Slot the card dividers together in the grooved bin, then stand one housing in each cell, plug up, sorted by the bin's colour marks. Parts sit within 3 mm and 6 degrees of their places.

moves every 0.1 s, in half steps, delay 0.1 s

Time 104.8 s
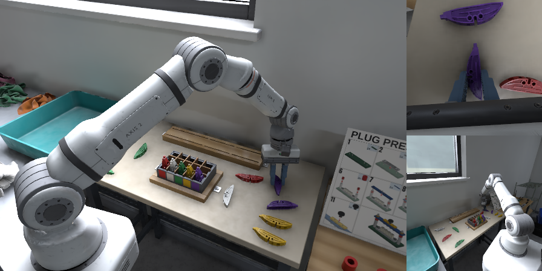C535 R559671424499597475400500503022e496557399

hold
hold
hold
hold
R500476503503500500500
R500456503509502498500
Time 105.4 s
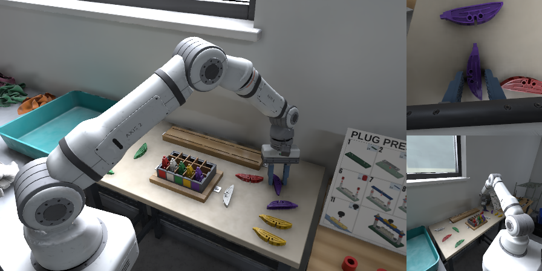C535 R559671424499597475400500503035e496557399

R497458487529506494500
R491476465549510492495
R492484451560512493500
R492484451563512493500
R493488458556512494500
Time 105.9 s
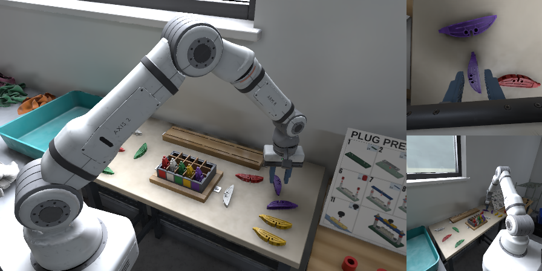C535 R558663418503599511401502510030e493543386

R497490466546510495500
R499500480533506498500
R501508492523504499500
hold
R500504500
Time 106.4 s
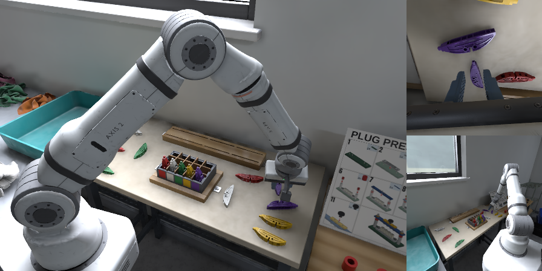C535 R557663411507591541402500518030e493538372

R498500501
hold
R501502502
R502518509
R503534516
R503538519
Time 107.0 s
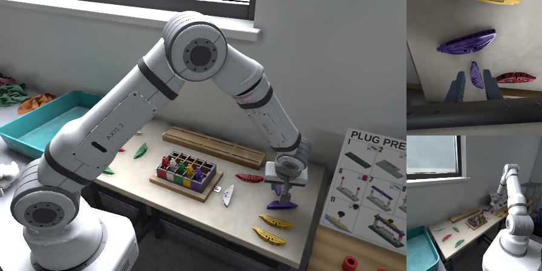C535 R557664412507591542402500518030e495540372

R503532516
R502518509
hold
hold
R499498498502502499484
